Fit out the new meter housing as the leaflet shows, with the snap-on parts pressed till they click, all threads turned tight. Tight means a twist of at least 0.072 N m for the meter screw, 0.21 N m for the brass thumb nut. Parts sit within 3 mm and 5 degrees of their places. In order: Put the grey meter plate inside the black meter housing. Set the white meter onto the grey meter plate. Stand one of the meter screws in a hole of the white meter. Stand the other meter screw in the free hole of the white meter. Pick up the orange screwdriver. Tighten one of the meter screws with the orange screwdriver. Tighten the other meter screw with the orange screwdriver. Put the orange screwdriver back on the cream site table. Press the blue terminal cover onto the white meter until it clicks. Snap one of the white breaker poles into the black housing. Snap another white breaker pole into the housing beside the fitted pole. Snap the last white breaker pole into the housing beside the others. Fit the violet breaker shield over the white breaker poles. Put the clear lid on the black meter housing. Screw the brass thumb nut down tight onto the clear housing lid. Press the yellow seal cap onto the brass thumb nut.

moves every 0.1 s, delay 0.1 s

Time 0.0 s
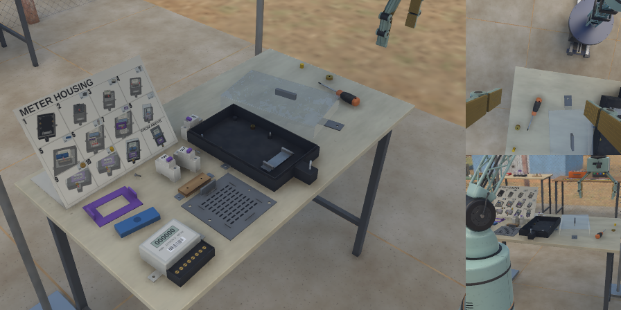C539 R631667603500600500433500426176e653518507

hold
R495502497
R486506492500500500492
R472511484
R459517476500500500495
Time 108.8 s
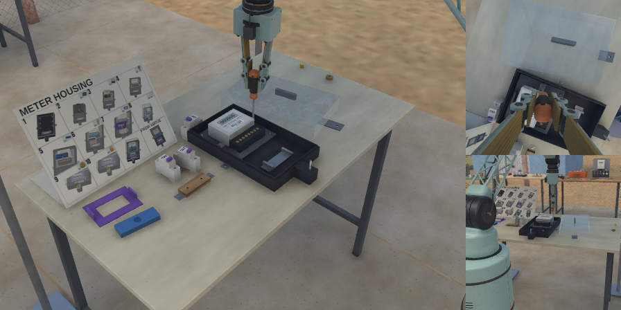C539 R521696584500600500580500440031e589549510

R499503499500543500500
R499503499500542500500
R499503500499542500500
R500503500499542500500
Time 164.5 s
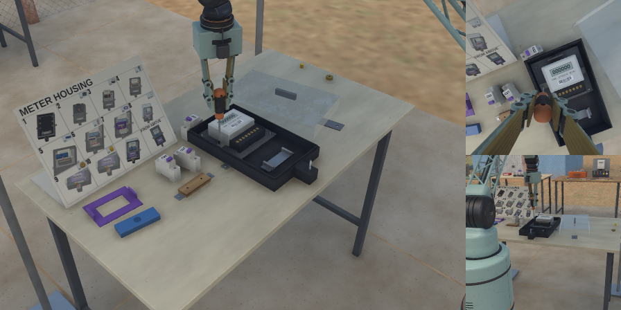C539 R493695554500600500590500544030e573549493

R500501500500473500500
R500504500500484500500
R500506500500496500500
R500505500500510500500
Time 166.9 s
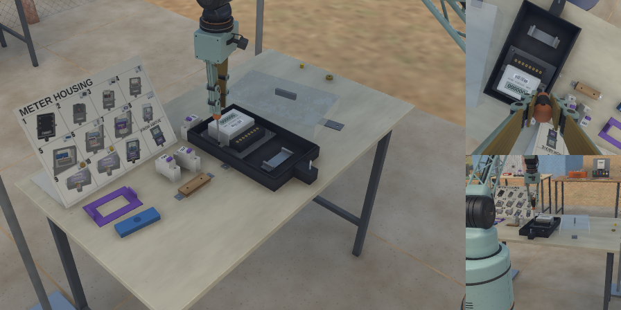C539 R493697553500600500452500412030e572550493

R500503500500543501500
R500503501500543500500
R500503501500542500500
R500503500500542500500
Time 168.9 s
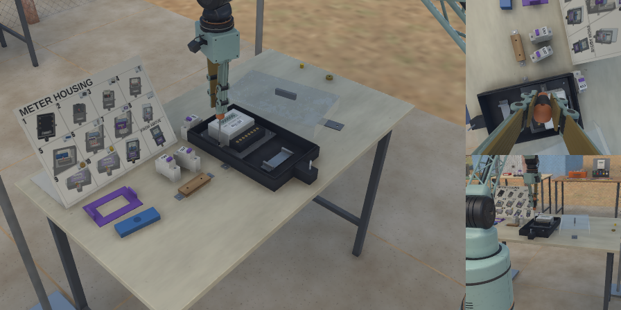C539 R493697554500600500455500589030e572550493

R500496500500490500500
R500497500500478500500
R500500500500468500500
R500500500500462500500
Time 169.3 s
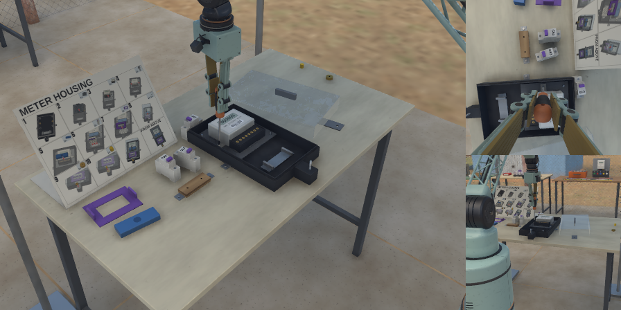C539 R493696554500600500432500573030e573549493

R500500500500460500500
R500499500500459500500
R500499500500459500500
R500500500500459500500
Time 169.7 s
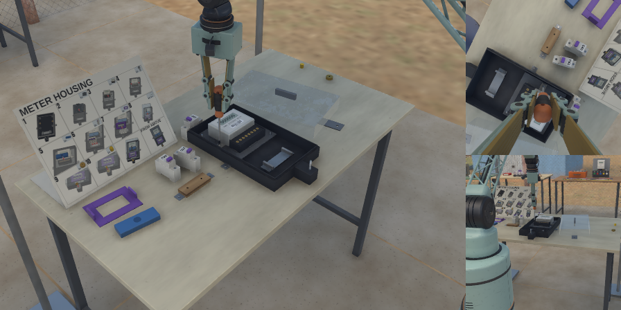C539 R493696554500600500404500529030e573549493

R500500500500459500500
R500500499500458500500
R500499499500458500500
R499500500500459500500
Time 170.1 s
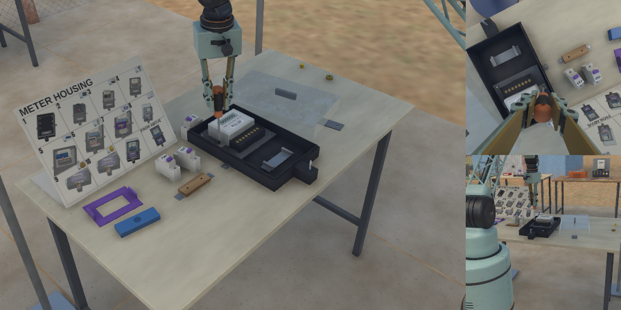C539 R493696554500600500405500469030e573549493

R499500500500459500500
R500500500500459500500
R500499500500459500500
R500499500500459500500
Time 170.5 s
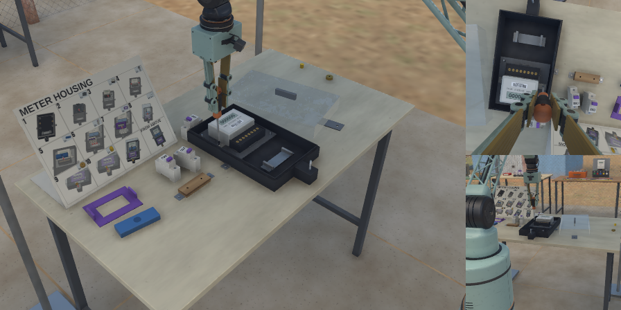C539 R493696554500600500440500420030e573549493

R500500500500458500500
R501500499500458500500
R501500499500459500500
R500500500500459500500
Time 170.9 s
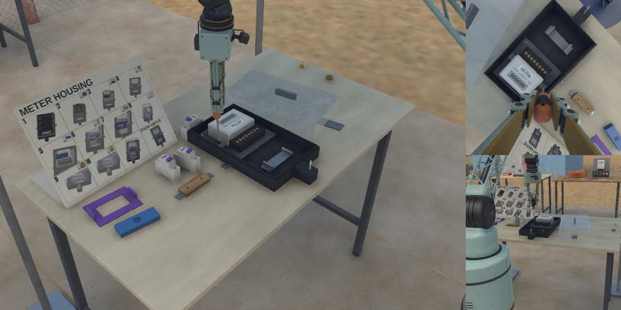C539 R493696553500600500497500400030e573549493

R500500500500459500500
R500500500500458500500
R500500500500458500500
R500499500500459500500
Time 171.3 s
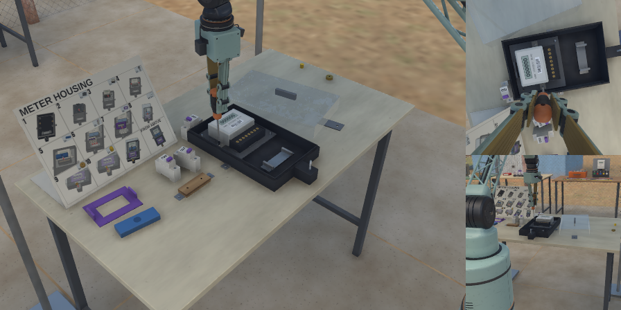C539 R493696553500600500555500417030e573549493

R500499500500459500500
R500500500500459500500
R500500500500459500500
R501500500500458500500
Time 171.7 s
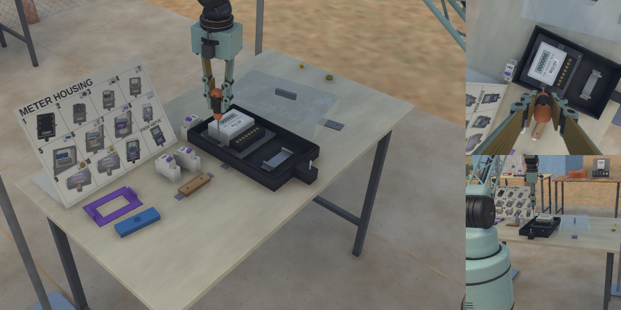C539 R493696553500600500595500470030e573549493

R501499500500458501500
R500500500500459501500
R500500500500459500500
R500500501500460500500
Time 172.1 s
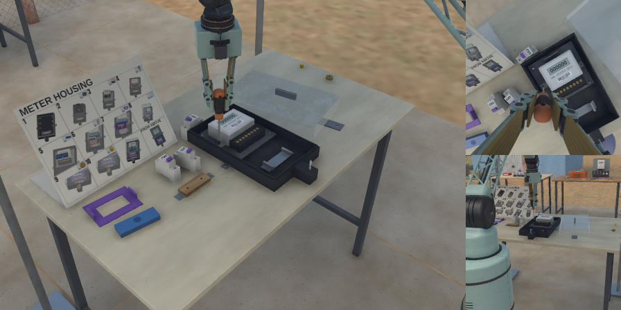C539 R493696553500600500595500530030e573549493

R500499501500465500500
R500500500500472500500
R500503500500484500500
R500507500500496500500
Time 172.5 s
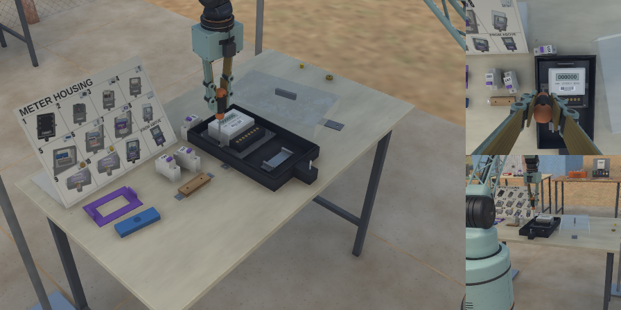C539 R493696554500600500575500566030e573549493

R500506500500510500500
R500504500500521500500
R500504500500532500500
R500504500500539500500
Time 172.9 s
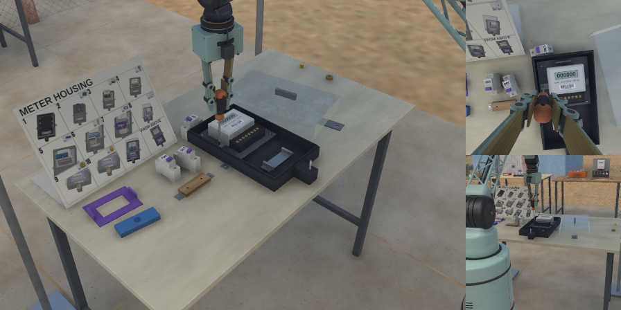C539 R493697554500600500590500543030e573550493

R500503499500542500500
R500503499500542500500
R500503500500542500500
R500503500500542500500
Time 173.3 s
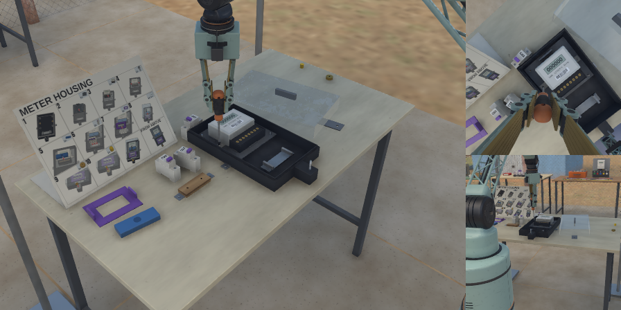C539 R493697553500600500599500484030e573550493

R500503500500543500500
R500503500500543500500
R500503500500542500500
R499503500500542500500
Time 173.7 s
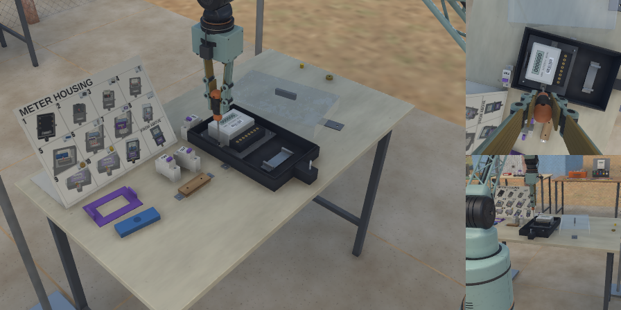C539 R493697554500600500572500430030e573550493

R500503500500542500500
R500503500500542500500
R500503500500543500500
R500503500500543500500
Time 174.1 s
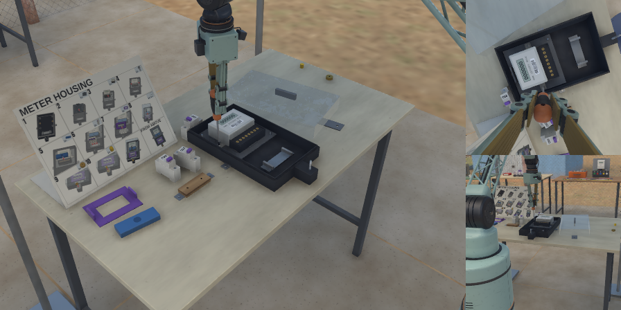C539 R493697554500600500518500402030e572550493

R500503500500542500500
R500503500500542500500
R500503500500542500500
R500503500500542500500
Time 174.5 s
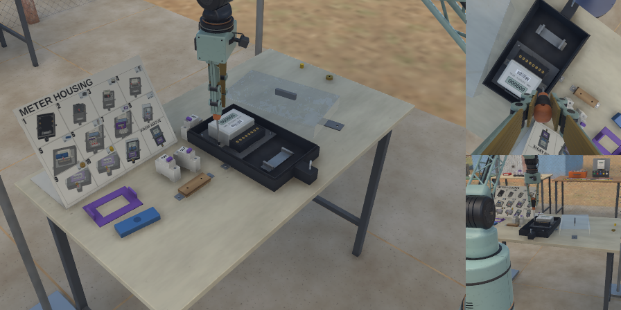C539 R493697554500600500466500406030e572550493

R500503500500542500500
R500503500500543500500
R500503500500543500500
R500503500500542500500
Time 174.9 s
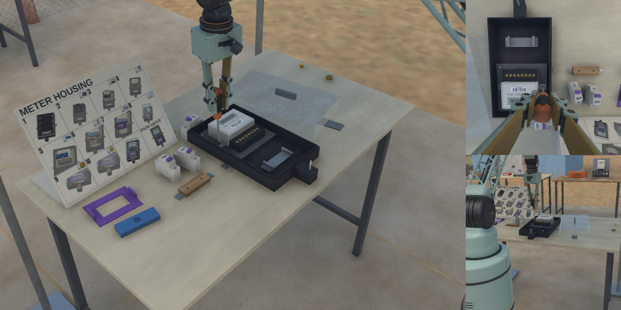C539 R493697554500600500414500449030e572550493

R500503500500542500500
R500503500500543500500
R501503500500543501500
R501503500500542501500
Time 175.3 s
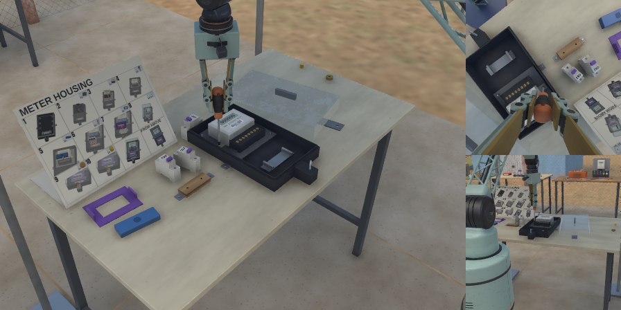C539 R493697554500600500400500508030e572550493

R500503500500542500500
R500503500500542500500
R500503500500542500500
R501503500500541501500
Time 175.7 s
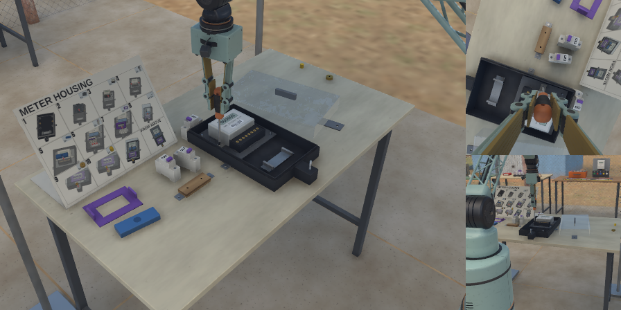C539 R493697554500600500418500558030e572550493

R500503500500536500500
R500503500500529500500
R500503500500517500500
hold
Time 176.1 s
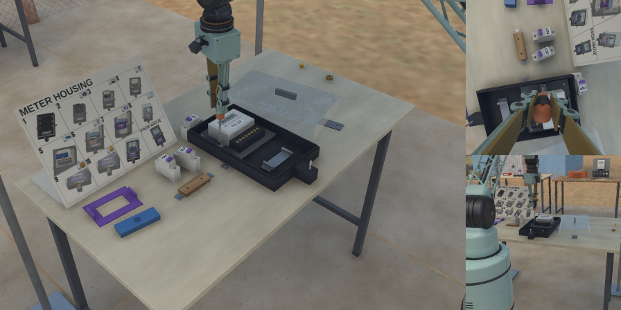C539 R493697554500600500455500589030e572550493

hold
hold
R500499500
R500496500500499500500
R500496500500490500500
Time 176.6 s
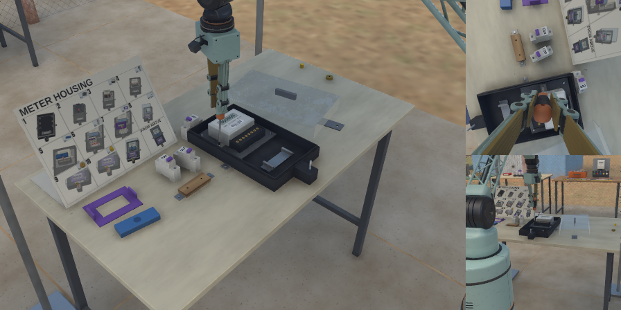C539 R493697554500600500455500589030e573550493

R500497500500479500500
R500500500500468500500
R500499500500462500500
R499500500500459500500
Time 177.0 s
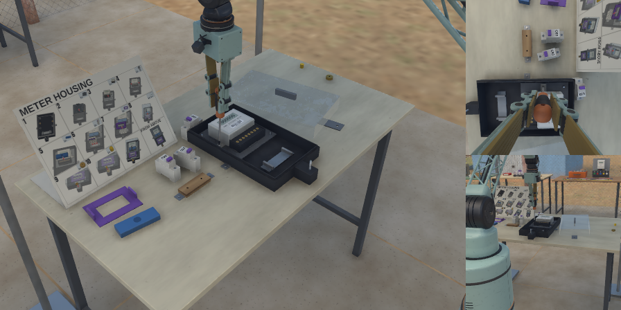C539 R493696554500600500427500568030e573549493

R499500500500459500500
R500500500500459500500
R500500500500459500500
R500499500500459500500
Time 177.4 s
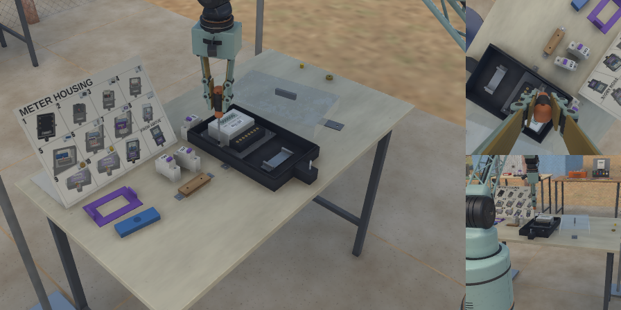C539 R493696554500600500402500522030e573550493

R500500500500459500500
R500500500500458500500
R500500500500459500500
R500500499500459500500
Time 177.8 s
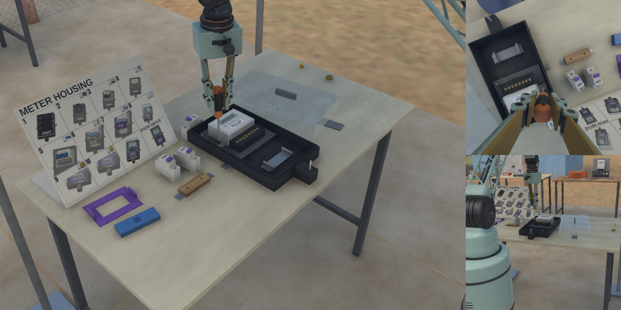C539 R493696554500600500411500455030e573550493

R500500499500458500500
R500500500500458500500
R500499500500459500500
R500499500500459500500
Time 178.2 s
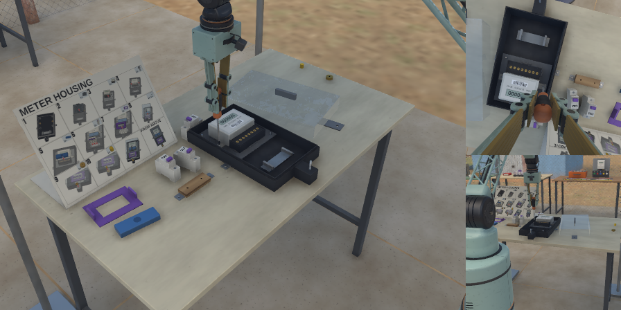C539 R493696554500600500453500412030e573550493

R500500499500459500500
R500500499500458500500
R500500500500458500500
R500499500500459500500
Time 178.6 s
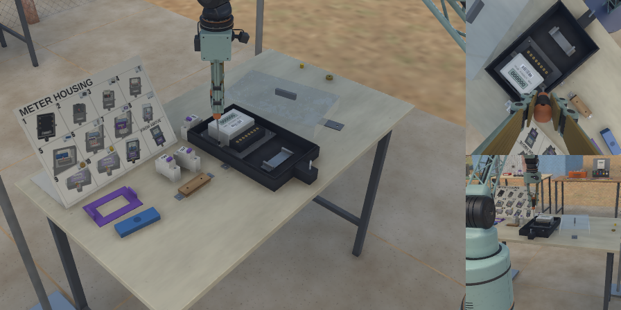C539 R493696553500600500505500400030e573550493

R500500500500459500500
R500500500500459500500
R500500500500459501500
R500500500500459501500
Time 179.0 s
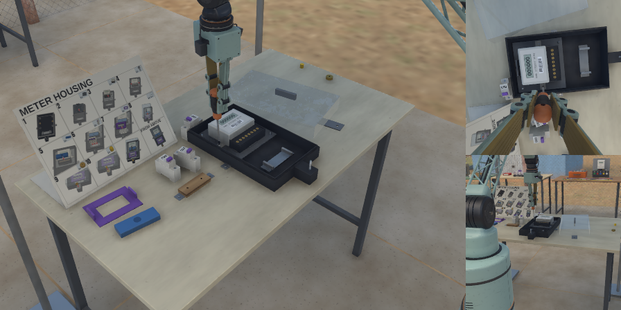C539 R493696553500600500561500421030e573550493

R501499500500458500500
R501499500500458500500
R500500500500459500500
R500500500500459500500
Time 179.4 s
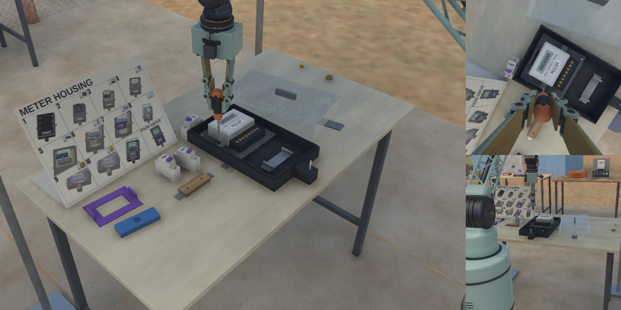C539 R493696553500600500598500478030e573549493

R500500500500458500500
R500499500500458500500
R500500500500460500500
R500500500500465500500
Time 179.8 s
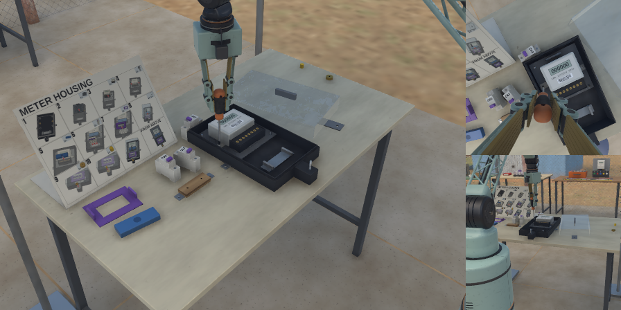C539 R493696553500600500593500538030e573549493

R500501500500472500500
R500503500500484500500
R500506500500497500500
R500505500500510500500
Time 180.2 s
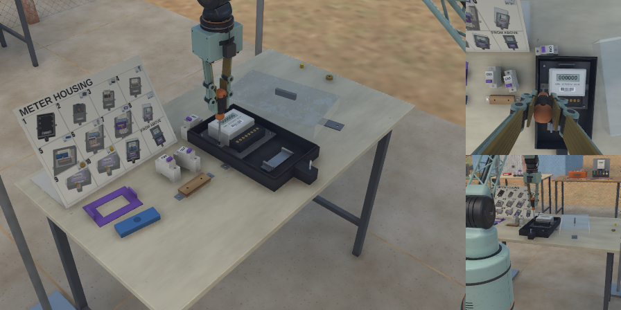C539 R493696553500600500575500566030e573550493

R501504500500521500500
R500504500500532500500
R500504500500539500500
R500503500500542500500
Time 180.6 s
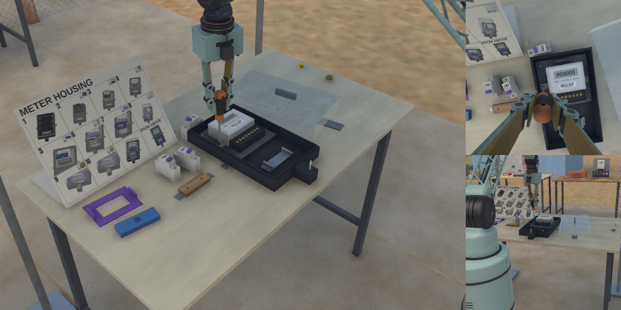C539 R493697553500600500590500543030e573550493

R500503500500542500500
R500503500500542500500
R500503500500543500500
R500503500500543500500
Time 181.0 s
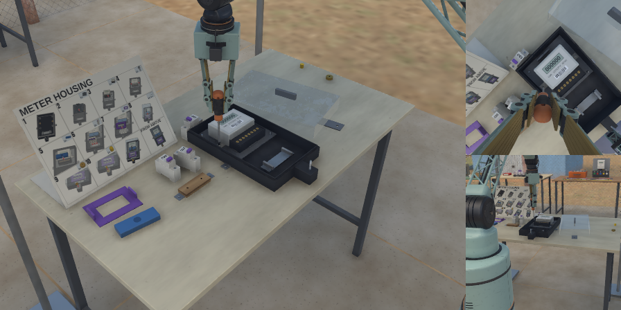C539 R493697553500600500597500477030e573550493

R500503500500542500500
R500503500500542500500
R500503500500542500500
R500503500500543500500
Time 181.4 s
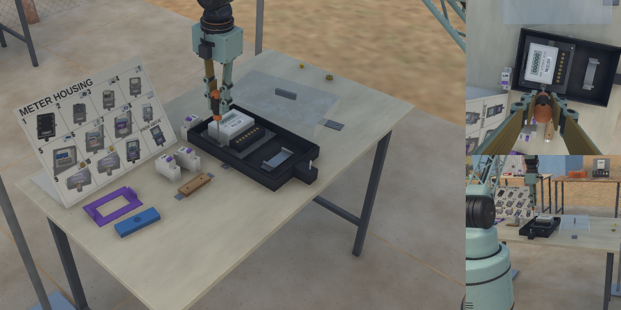C539 R493697553500600500566500425030e573550493

R499503500500543500500
R500503500500543500500
R500503500500542500500
R500503500500542500500
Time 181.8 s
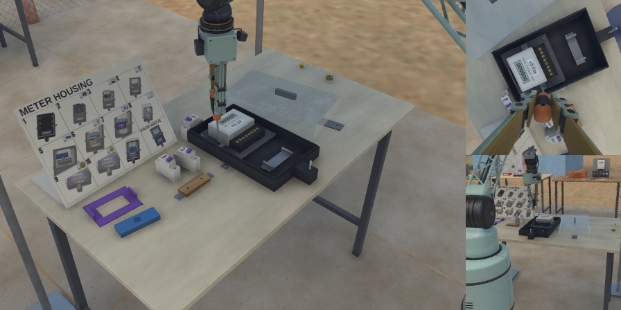C539 R493697553500600500511500401030e572550493

R500503500500542500500
R500503500500542500500
R500503500500542500500
R500503501499543500500
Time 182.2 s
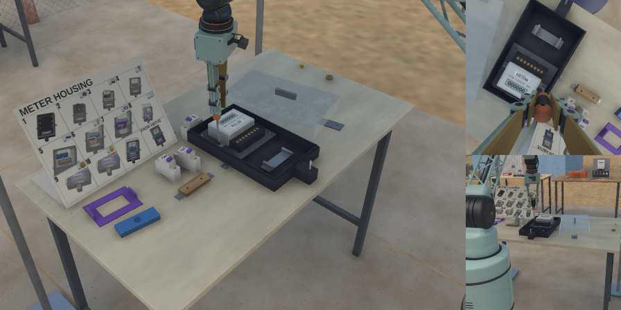C539 R493697553500600500459500409030e572550493

R500503501499543500500
R501503500500543501500
R501503499501542500500
R500503499500542500500
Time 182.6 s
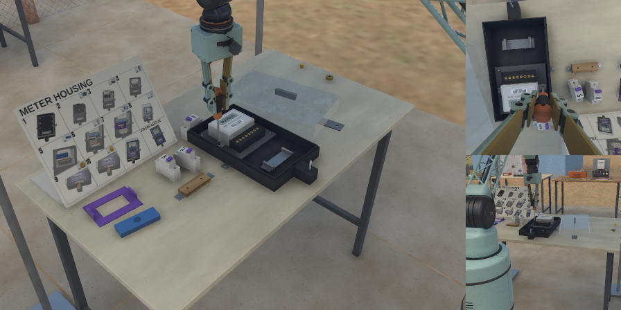C539 R493697554500600500410500456030e572550493

R500503500499542500500
R500503500499543500500
R501503500500543501500
R500503500500542500500
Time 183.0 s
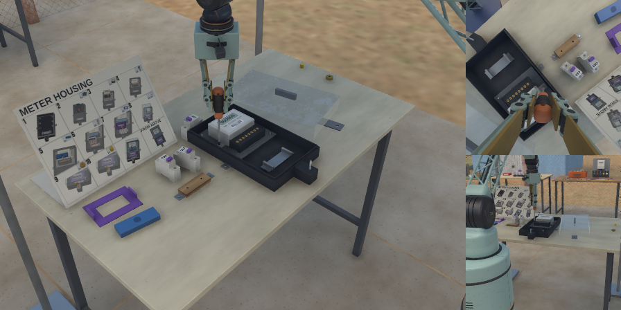C539 R493697554500600500401500516030e572550493

R500503500500542501500
R500503500499542500500
R500503500500541501500
R500503500500536501500
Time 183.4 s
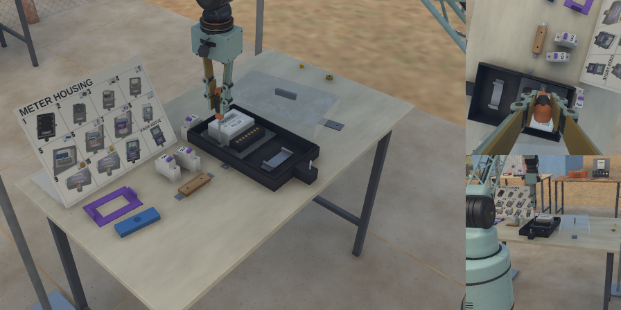C539 R493697554500600500428500569030e572550493

R500503500500529501500
R500503500500517500500
hold
hold
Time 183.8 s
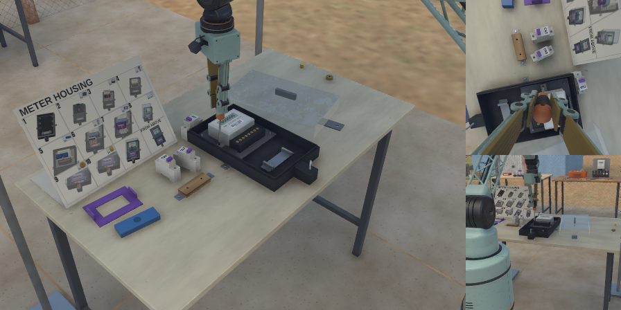C539 R493697554500600500455500589030e572550493

hold
R500499500
R500496500500499500500
R500496500500490500500
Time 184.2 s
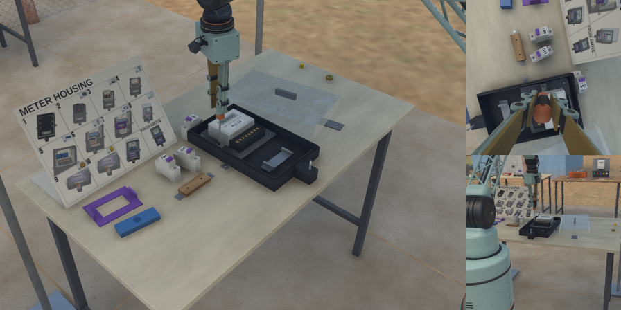C539 R493697554500600500455500589030e573550493

R500497500500479500500
R500500500500468500500
R500499500500462500500
R500500501500459500500
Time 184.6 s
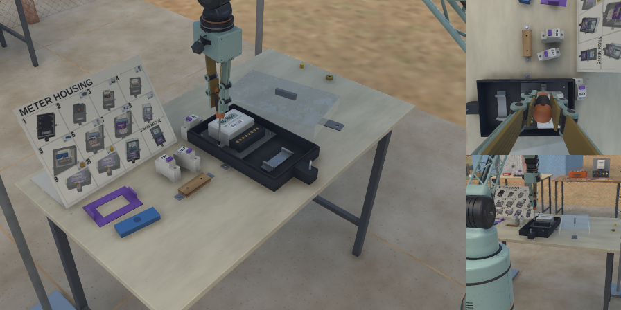C539 R493696554500600500427500568030e573549493

R499500501500459500500
R499500500500459500500
R500499499500459500500
R500499500500459500500
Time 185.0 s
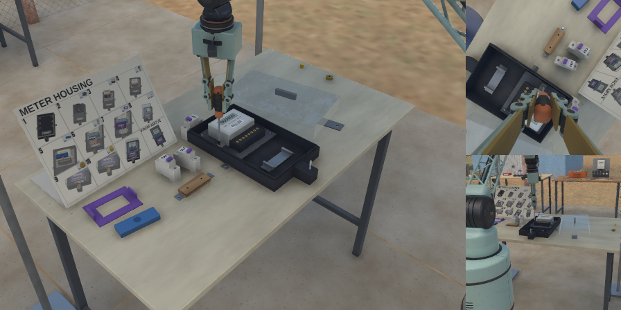C539 R493696554500600500402500522030e573550493

R500500500500459500500
R499500500500459500500
R500500500500459500500
R500500500500458500500
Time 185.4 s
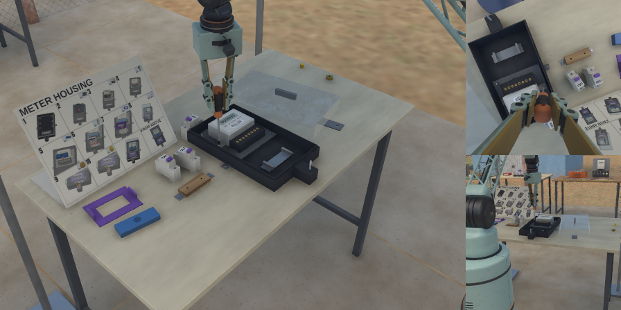C539 R493696554500600500411500455030e573549493

R500500500500458500500
R500500499500459500500
R500499499500459500500
R500500499500458500500
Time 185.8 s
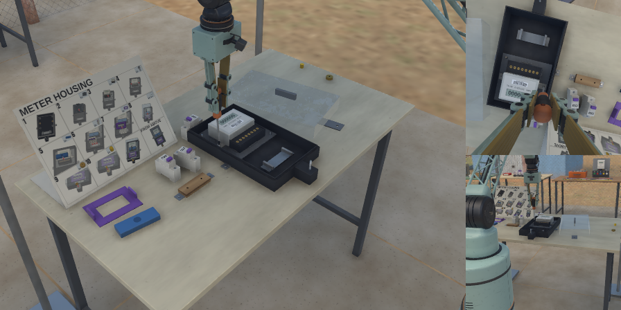C539 R493696554500600500453500412030e573549493

R500500500500459500500
R500500500500459500500
R500499500500459500500
R500499500500459500500
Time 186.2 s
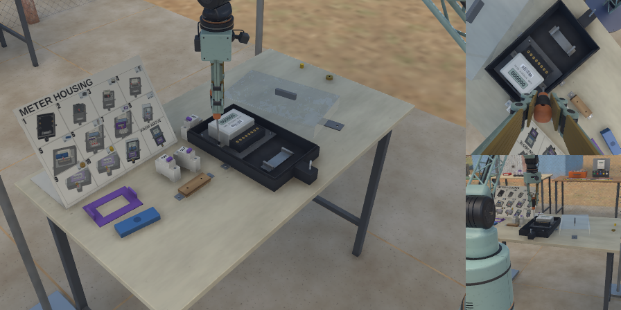C539 R493696553500600500512500401030e573550493

R500500499500458500500
R500500499500458500500
R500500500501459500500
R500500500500459500500
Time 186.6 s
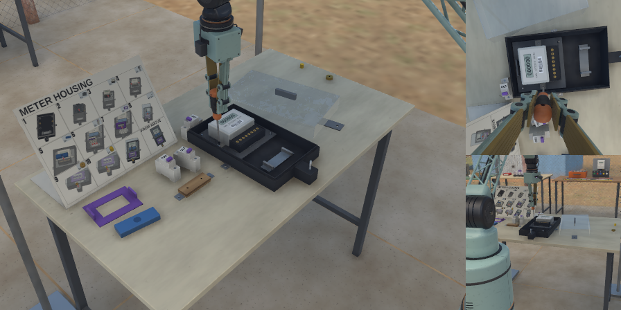C539 R493696553500600500567500426030e573549493

R501500500500459500500
R501500500500458500500
R501499500500458501500
R500499500500459500500
